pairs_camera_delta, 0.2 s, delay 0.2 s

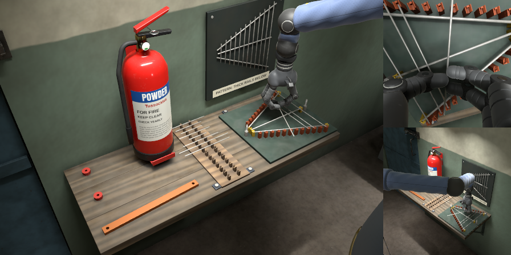R 352 -86 1447, 2 78 62, -99 9 -7, 0, tips 0 -9 158, 15 8 160, -15 8 160. Base. Camera 925, -2 -77 -63

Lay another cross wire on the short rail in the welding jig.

position x=+41 y=-22 z=+47 rotation rx=-0.4 ry=-13.4 rz=-11.5 thumb thumb_x=+0 thumb_y=+4 thumb_z=-3 index index_x=+0 index_y=-4 index_z=-2 middle middle_x=+0 middle_y=-4 middle_z=-2
